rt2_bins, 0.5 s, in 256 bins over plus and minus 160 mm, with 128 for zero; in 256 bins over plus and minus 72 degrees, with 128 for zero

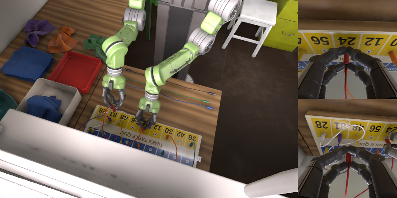R 566 -151 161, 46 5 -89, -11 99 0, 0, tips 18 -5 147, 18 7 147, -18 11 147, -18 -7 147. L 584 1 78, 49 -1 -87, 1 100 0, 0, tips 18 3 148, 18 -8 148, -18 -11 146, -18 7 146. Base. Camera 911 99 942, -46 -13 -88, -30 95 2

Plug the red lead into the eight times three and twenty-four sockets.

0 128 128 128 128 128 128 254 128 128 128 128 128 128 128 128 128 128 128 128 126 128 111 128 128 128 255 128 128 128 128 128 128 128 128 128 128 128 128 128 128 128
